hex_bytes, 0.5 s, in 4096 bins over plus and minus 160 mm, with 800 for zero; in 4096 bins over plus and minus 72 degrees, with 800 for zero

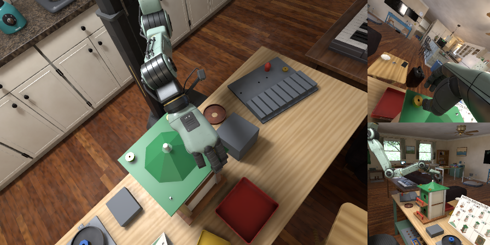R -24 565 225, 12 97 -23, 47 -26 -85, 29, tips 17 35 148, 31 83 150, 9 84 150, -13 49 80. Base. Camera 915, -15 85 51, 98 18 0

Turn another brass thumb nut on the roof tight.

83D71E7C6800800800A7A80C7E6809800800800800800800800800800800800800
